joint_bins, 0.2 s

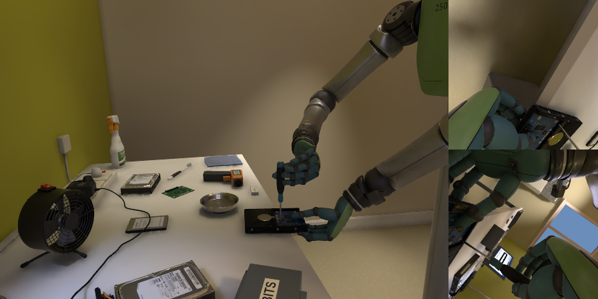R joints 32 35 -64 94 -37 4 -8, 573 -8 136, 94 31 -14, -32 94 -7, 13, tips 14 31 126, 21 59 125, 4 58 124, -12 66 122, -27 70 109. L joints 63 15 -126 87 -9 -52 -80, 527 -25 4, 84 -54 -6, -4 -18 98, 10, tips 16 -30 126, 22 -57 124, 4 -54 121, -12 -53 120, -28 -62 109. Camera 878 607 373, -25 -94 -24, -96 27 -4

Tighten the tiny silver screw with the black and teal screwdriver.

137 130 129 112 131 172 127 0 128 128 128 128 128 128 128 128 128 128 128 128 128 128 128 128 128 128 128 128 128 128 0 128 128 128 128 128 128 128 128 128 128 128 128 128 128 128
